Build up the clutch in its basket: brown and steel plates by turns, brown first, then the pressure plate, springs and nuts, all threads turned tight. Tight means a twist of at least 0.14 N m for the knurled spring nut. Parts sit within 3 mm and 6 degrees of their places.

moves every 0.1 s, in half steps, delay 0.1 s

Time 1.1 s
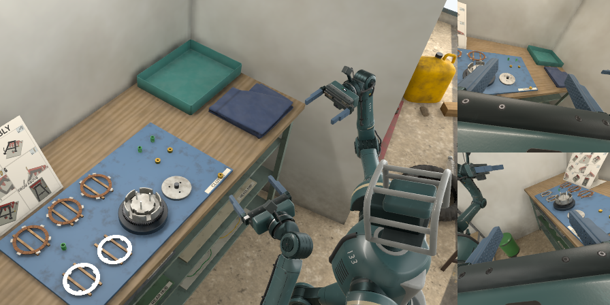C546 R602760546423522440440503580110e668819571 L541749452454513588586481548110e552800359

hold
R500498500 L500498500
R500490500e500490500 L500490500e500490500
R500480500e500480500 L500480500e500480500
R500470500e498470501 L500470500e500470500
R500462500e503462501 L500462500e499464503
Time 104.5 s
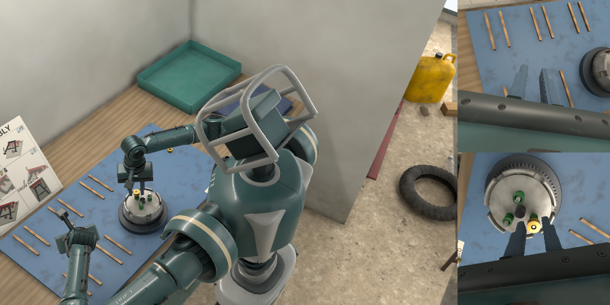C546 R456823501499600500404499473026e520779540 L415814450468576557587500550021e448757348

R498500501500384500500
R500500500500386500500e495472513
R500500500500386500500
R500498500500384500500
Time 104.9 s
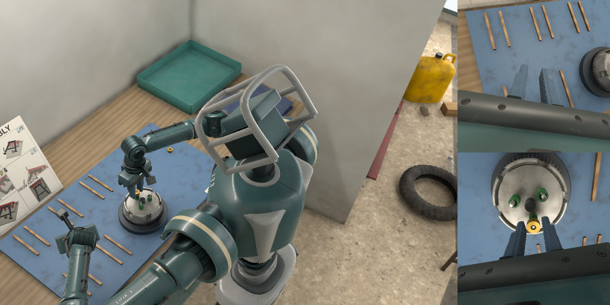C546 R456823501499600500455500411026e519775542 L415814450468576557587500550021e448757348

R500500500500384500500
R500500500502384499500
R500500500502384499500
R500498500500384500500e494476506
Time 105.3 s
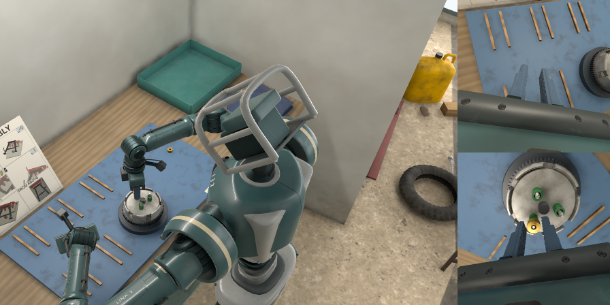C546 R456823501499600501536501407026e518771544 L415814450468576557587500550021e448757348

R500500500500384500500
R498500501500386500500
R500500500500386500500
R500500500500384500500
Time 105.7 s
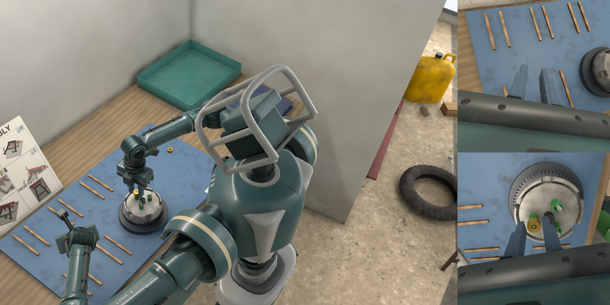C546 R456823501499600500593501464026e518767545 L415814450468576557587500550021e448757348

R500500500500384500500e494480502
R500500500502386499500
R500498500500386500500
R500500500500384500500
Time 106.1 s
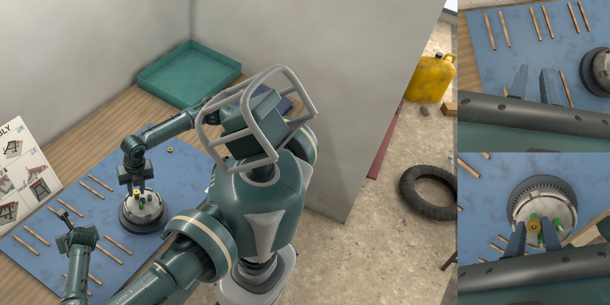C546 R456823501499600500594500535026e517763545 L415814450468576557587500550021e448757348

R498500501500384500500
R500500500500384500500e496484501
R500500500500386500500
R500498500500394500500
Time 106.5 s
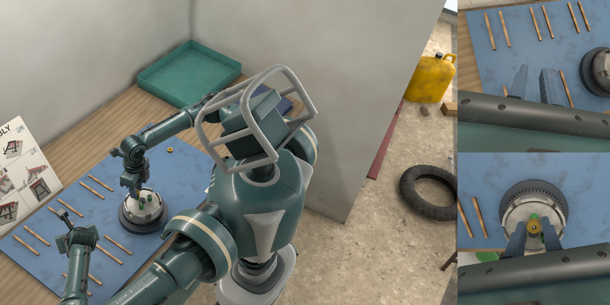C546 R456823501500600500526500596026e517761546 L415814450468576557587500550021e448757348

R500500500500430500500
hold
hold
hold
